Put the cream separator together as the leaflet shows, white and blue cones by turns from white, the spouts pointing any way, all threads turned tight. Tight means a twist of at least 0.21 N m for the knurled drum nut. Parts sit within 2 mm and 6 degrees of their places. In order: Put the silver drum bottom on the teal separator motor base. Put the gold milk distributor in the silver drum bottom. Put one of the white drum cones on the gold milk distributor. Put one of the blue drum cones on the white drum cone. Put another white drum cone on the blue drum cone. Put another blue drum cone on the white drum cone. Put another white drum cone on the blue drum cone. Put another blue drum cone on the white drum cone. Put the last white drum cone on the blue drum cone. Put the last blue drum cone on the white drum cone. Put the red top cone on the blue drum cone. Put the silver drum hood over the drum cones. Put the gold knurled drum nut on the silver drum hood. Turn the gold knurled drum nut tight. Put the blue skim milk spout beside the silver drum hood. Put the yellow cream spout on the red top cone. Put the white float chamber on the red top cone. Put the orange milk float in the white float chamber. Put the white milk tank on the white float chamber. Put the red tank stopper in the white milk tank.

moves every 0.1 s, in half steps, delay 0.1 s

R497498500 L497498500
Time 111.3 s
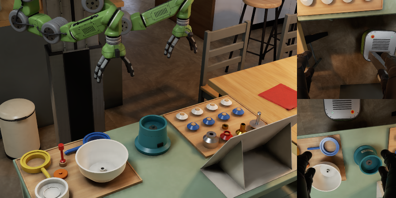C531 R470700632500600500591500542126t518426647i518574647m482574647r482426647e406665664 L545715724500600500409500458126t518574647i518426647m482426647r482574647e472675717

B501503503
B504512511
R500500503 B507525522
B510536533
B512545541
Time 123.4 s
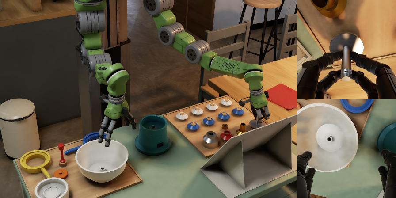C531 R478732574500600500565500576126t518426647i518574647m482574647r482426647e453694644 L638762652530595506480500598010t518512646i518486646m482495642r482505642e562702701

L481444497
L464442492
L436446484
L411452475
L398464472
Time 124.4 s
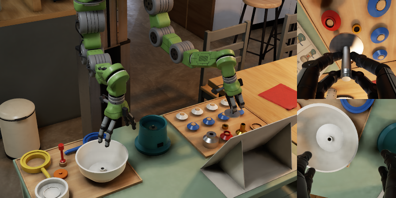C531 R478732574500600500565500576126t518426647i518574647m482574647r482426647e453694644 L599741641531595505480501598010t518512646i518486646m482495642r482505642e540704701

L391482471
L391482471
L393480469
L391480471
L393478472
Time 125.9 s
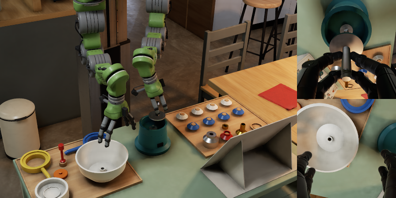C531 R477732574500600500565500576126t518426647i518574647m482574647r482426647e454694644 L517732617531595507480500598010t518512646i518486646m482495642r482505642e507694687

hold
L500498503
hold
hold
L499502504
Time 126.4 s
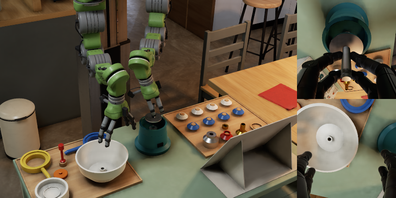C531 R478732574500600500564500576126t518426647i518574647m482574647r482426647e454694644 L516733617530595506480500598010t518512646i518486646m482495642r482505642e507694687

L500512506
L502530504e500516503
L502544504e502518504
L502538504e503516506
L500522503
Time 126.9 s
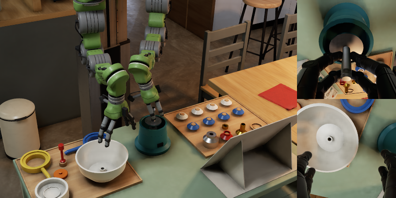C531 R477732574500600500565500576126t518426647i518574647m482574647r482426647e454694644 L516741617530595507480500598010t518512646i518486646m482495642r482505642e507698688

L500508503
hold
hold
L500500503t500492497i500512496m500507497r500493497
Lt500501500i500501500m500501500r500499500
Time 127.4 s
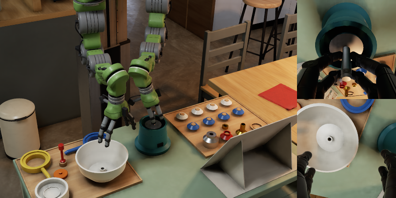C531 R477732574500600500565500576126t518426647i518574647m482574647r482426647e454694644 L516743617530595506480500598010t518512646i518486646m482494643r482505643e507699688

Li500499500m500499500r500501500
Lt500501500i500499500m500499500r500501500
Lt500502500i500498500m500498500r500502500
Lt500503500m500498500r500502500
Lt500509500i500491500m500489502r500511502
L500494503t500514500i500486500m500482503r500518503
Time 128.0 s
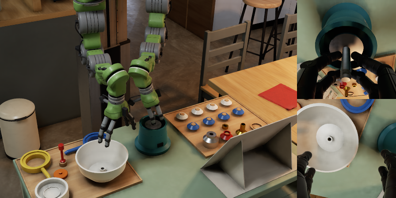C531 R477732574500600500565500576126t518426647i518574647m482574647r482426647e454694644 L516743617530595506480500598021t518518646i518481646m482489644r482511644e507699688

L500476503t500512500m500481502r500519502
L502456504t500507500m500487501r500513501
L506450505t500503500
L516458506
L536476511r500502500
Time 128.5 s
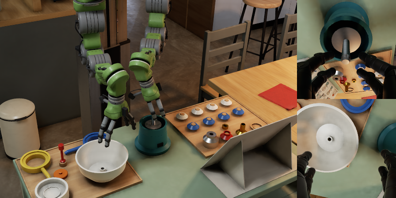C531 R477732574500600500565500576126t518426647i518574647m482574647r482426647e454694644 L518734617530595506480500598045t518531646i518469647m482470646r482529646e508693688

L557492515500500503500m500499500
L582506521
L596516526500500503500m500499501
L603520527499500504500r500500501
L603520527499500504500
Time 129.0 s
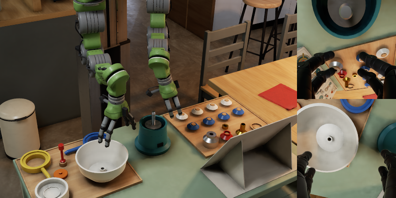C531 R478732574500600500564500576126t518426647i518574647m482574647r482426647e454694643 L540736622527596505480500598046t518531646i518469647m482469647r482531646e518698693

L602518525500500503500
L602518525500500503500
L603518527
L603518527497500503500
L603518527
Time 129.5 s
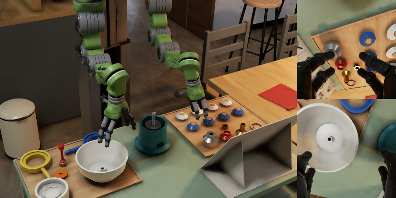C531 R477732574500600500565500576126t518426647i518574647m482574647r482426647e453694643 L567741628523597505480500598046t518531646i518469647m482469647r482531647e531703696

L603518527500500503500
L602518525499500504500
L600518527
L600518527499500501500
L602518525497500503500
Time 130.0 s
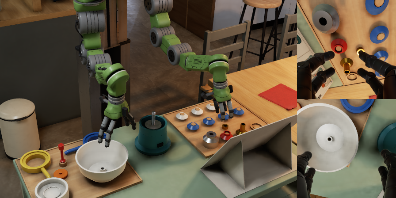C531 R478732574500600500565500576126t518426647i518574647m482574647r482426647e453694644 L595747635520598505480499598046t518531646i518469647m482469647r482531647e544704696

L602518525497500503500
L596520526499500501500
L572520520499500501500
L546522512
L524528509
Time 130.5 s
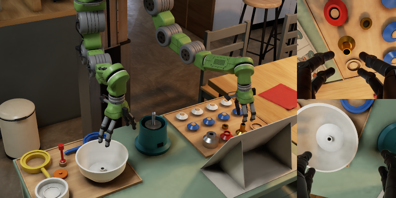C531 R478732574500600500565500576126t518426647i518574647m482574647r482426647e453694644 L617753639516599504480499598046t518531646i518469647m482469647r482531647e557701696

L512534505
L503522503
hold
hold
hold
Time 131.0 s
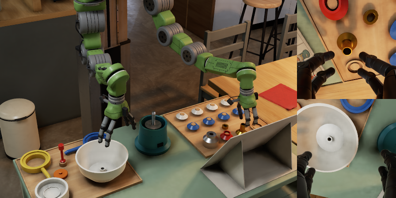C531 R478732574500600500565500576126t518426647i518574647m482574647r482426647e453694644 L619758640517598504480500598046t518531646i518469647m482469647r482531647e558703696

L499518504t500495500i500505500m500506500r500494500
L499536504t500489500i500511500m500512500r500488500
L499538504t500488500i500512500m500513500r500487500
L499528501t500488500i500512500m500513500r500487500
L499514501t500495500i500507500m500506499r500494499
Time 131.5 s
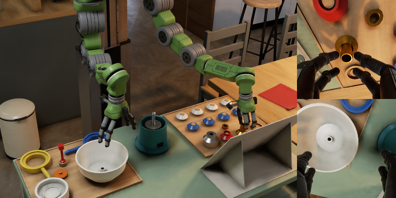C531 R478732574500600500565500576126t518426647i518574647m482574647r482426647e453694644 L619765640517598504480500598021t518518647i518481647m482482647r482517647e557705696

Lt500501500i500502500m500506499r500495499
Lt500495498i500507497m500507497r500493497
Lt500489496i500515494m500513495r500487495
Lt500485494i500520491m500516492r500483492
Li500519492r500488494
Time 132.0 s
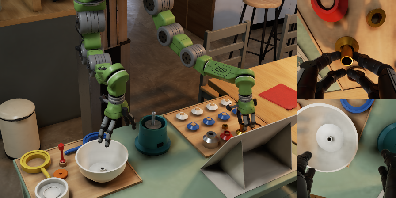C531 R478732574500600500565500576126t518426647i518574647m482574647r482426647e453694644 L619766640517598504480500598017t518516646i518483646m482494643r482506643e557706696

Lt500485494i500520492m500511495r500489495
hold
L497494503
L496478502
L492458500
L482452499
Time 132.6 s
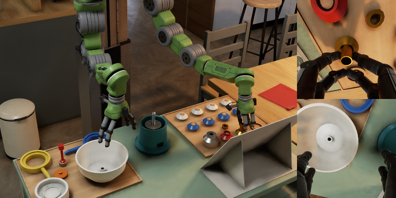C531 R478732574500600500565500576126t518426647i518574647m482574647r482426647e453694644 L618763640517598504480500598017t518516646i518483646m482494643r482506643e557705697

L466452496
L439452487
L414452481
L403456479
L400456479
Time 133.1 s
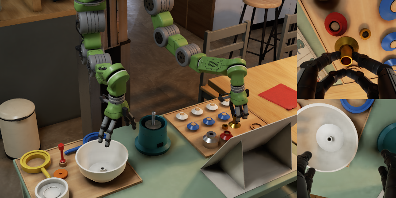C531 R478732574500600500565500576126t518426647i518574647m482574647r482426647e453694644 L603751637518598503480501598017t518516646i518483646m482494643r482506643e547706697

L399456477
L400458479
L400458479
L400458479
L400458479
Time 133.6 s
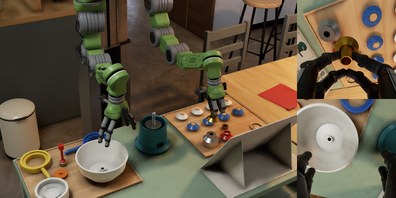C531 R478732574500600500564500576126t518426647i518574647m482574647r482426647e453694644 L577740631518598503480501598017t518516646i518483646m482494643r482506643e535703696

L400458479
L400458479
L401456477
L400456479
L401456480
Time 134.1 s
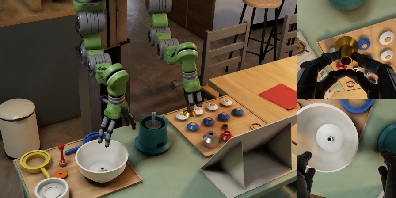C531 R477732574500600500565500576126t518426647i518574647m482574647r482426647e453694643 L550729624518598504480500598017t518516646i518483646m482494643r482506643e524694693

L403458481
L403458481
L407470483
L417482484
L437500489
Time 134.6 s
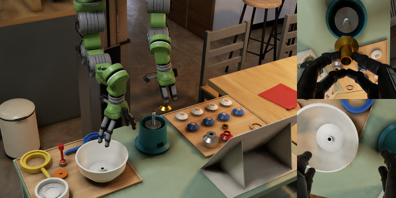C531 R477732574500600500565500576126t518426647i518574647m482574647r482426647e454694644 L524720619518598504480500598017t518516646i518483646m482494643r482506643e513683689

L459508492
L480508498
hold
Le503482508
L502496504499500501500
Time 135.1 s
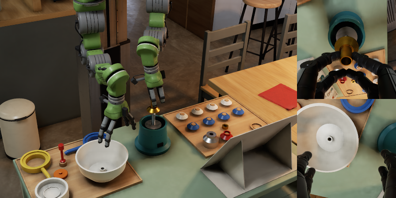C531 R478732574500600500564500576126t518426647i518574647m482574647r482426647e454694644 L516721617518598504480500598017t518516646i518483646m482494643r482506643e510684687

L500498503
L500504503
L502512504
L502536504e502522507
L502558504e502530510
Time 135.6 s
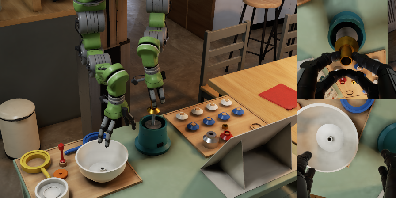C531 R477732574500600500565500576126t518426647i518574647m482574647r482426647e454694644 L516723617517598504480500598017t518516646i518483646m482494643r482506643e511687688

Re500500497 L499568504499500501500e502538510
L500564503
L500544503
L500522503
L499508504
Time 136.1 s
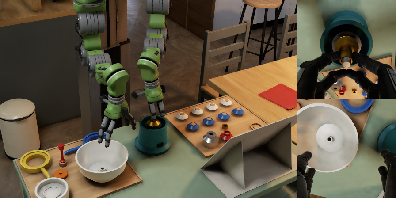C531 R477732574500600500565500576126t518426647i518574647m482574647r482426647e454694644 L516739617517599504480500598017t518516646i518483646m482494643r482506643e511696690

hold
L500498503
hold
Lt500490496i500516494m500508496r500492496
Lt500497499i500506498m500503499r500497499
Lt500501500i500499500m500499500r500501500
Lt500501500m500499500r500501500
Lt500501500i500498500m500498500r500502500
Lt500502500i500498500m500498500r500502500
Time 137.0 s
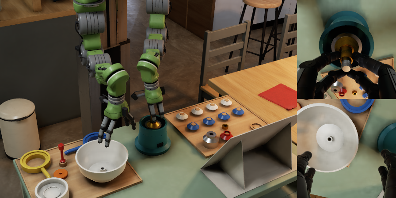C531 R477732574500600500565500576126t518426647i518574647m482574647r482426647e454694644 L516740617517599503480500598022t518518647i518481647m482492644r482508644e511696690

Lt500505500i500495500m500492501r500508501
Lt500511500i500490500m500483502r500517502
L502496504t500515500i500485500m500478502r500522502
L502478504t500517500i500483500m500477502r500523502
L502462507t500510500i500489500m500484501r500516501
L505458513500502500500
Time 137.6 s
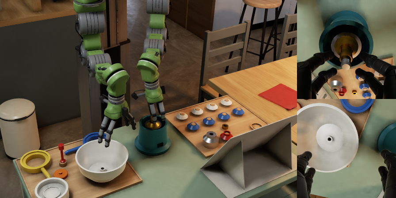C531 R477732574500600500565500576126t518426647i518574647m482574647r482426647e454694644 L516737617517599503480500598058t518537647i518463647m482467646r482533647e511694690

Re501502499 L511466521500504500500m500496500r500504500e506468514
L518478533500506503500
L527492547499508504500
L538518562500512506500
L546536574500514508500
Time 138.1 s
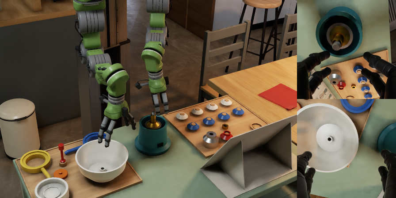C531 R477732574500600500564499576126t518426647i518574647m482574647r482426647e454694643 L521731625514599501486501599063t518539647i518461647m482461647r482539647e514693700

L549548580500516508500
Re501498499 L547552579502516507500e519556571
L546556577502514507500
L546560577502514507500
L546558577502514507500
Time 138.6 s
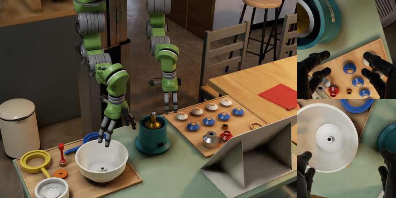C531 R477732574500600500565499576126t518426647i518574647m482574647r482426647e453694643 L534745645507600499500501600063t518539647i518461647m482461647r482539647e519707721

L546560577502514507500
L544558573502514507500
L541558568503514506500
L529554548503510503500
L515552530501506501500
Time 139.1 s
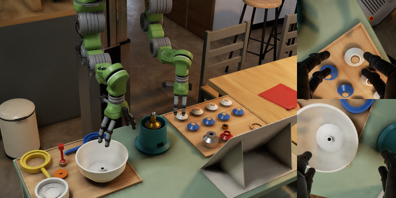C531 R478732574500600500565500576126t518426647i518574647m482574647r482426647e453694643 L545761664500600499513500599063t518539647i518461647m482461647r482539647e519715736

L508550515
L503544506
L500526503
hold
hold
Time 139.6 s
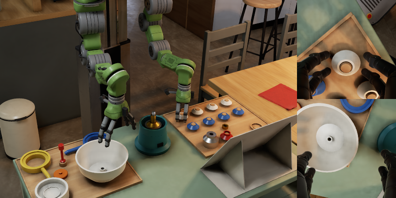C531 R478732574500600500565500576126t518426647i518574647m482574647r482426647e454694643 L547772667500600500515500599063t518539647i518461647m482461647r482539647e518719737

hold
Lt500494500i500506500m500506500r500494500
Lt500489500i500511500m500511500r500489500
Lt500497499i500505499m500505499r500495499
Lt500494498i500510498m500510498r500490498
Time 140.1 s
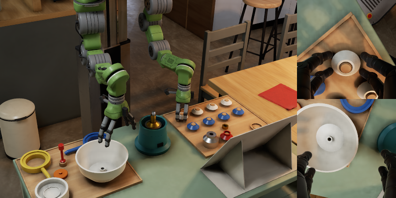C531 R478732574500600500565500576126t518426647i518574647m482574647r482426647e454694643 L547772667500600500515500599047t518532647i518468647m482468646r482531646e518719738

Lt500496500i500504500m500503500r500497500
Lt500498500i500503500m500503500r500497500
Lt500496500i500508499m500507499r500492499
Li500508498
hold
Lt500496499
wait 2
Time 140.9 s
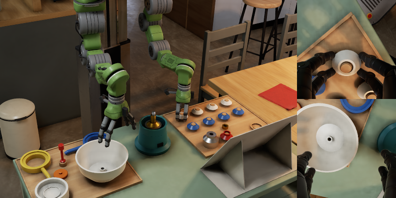C531 R478732574500600500565500576126t518426647i518574647m482574647r482426647e454694643 L547771667500600500515500599043t519530646i518471646m482471646r482529646e518719737

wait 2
L499476499
L497454497
L491446492
L484446479
L470442459
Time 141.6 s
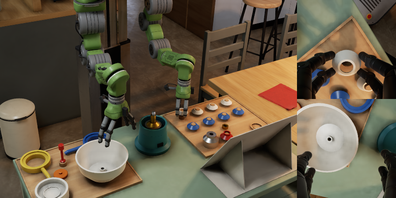C531 R478732574500600500565500576126t518426647i518574647m482574647r482426647e454694643 L546762665500600500515500599043t519530646i518471646m482471646r482529646e519715735

L458436440
L453432433
L452432431
L450434433
L450432433
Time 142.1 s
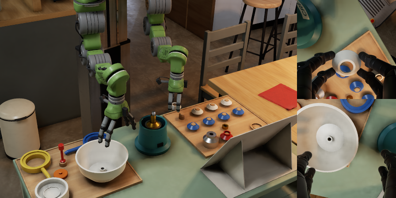C531 R478732574500600500565500576126t518426647i518574647m482574647r482426647e454694643 L534745648500600500515500599043t519530646i518471646m482471646r482529646e520704718

L452432431
L452434431
L453442433
L452452434e486454435
L455472437e486464441
